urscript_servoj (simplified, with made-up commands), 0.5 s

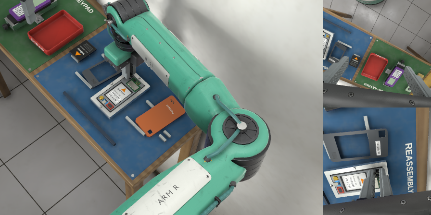R joints 88 22 -95 85 -91 84 -9, 635 -59 36, -1 0 -100, 95 -30 -1, 10. L joints 105 42 -88 109 105 -98 67, 532 176 232, 0 0 -100, 0 100 0, 110. Torso joints 547. Camera 122 -379 919, 46 19 -87, 48 -87 6
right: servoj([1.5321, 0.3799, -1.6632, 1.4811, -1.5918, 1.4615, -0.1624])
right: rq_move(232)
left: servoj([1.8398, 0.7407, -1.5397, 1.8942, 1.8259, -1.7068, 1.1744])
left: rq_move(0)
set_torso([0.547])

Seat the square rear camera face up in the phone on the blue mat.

right: servoj([1.5251, 0.3795, -1.6667, 1.4770, -1.6027, 1.4500, -0.1622])
right: rq_move(238)
